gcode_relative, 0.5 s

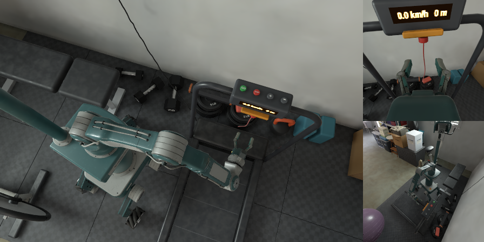R 351 -532 890, 99 14 0, 14 -99 0, 48. Base. Camera -36 -465 2000, 26 17 -95, 53 -85 -1

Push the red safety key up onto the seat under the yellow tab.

M2
